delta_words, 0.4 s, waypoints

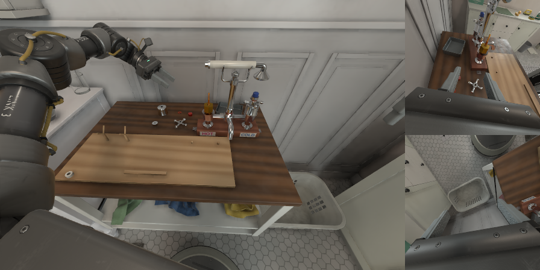R 462 185 225, 0 100 0, -96 0 28, 110. L -144 262 598, 82 54 -21, -25 0 -97, 54. Base. Head 16 44. Camera 456, 0 70 72, 100 0 0

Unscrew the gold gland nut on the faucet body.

R right 0 L right 147 up 29 near 78 cw 18 B500500500
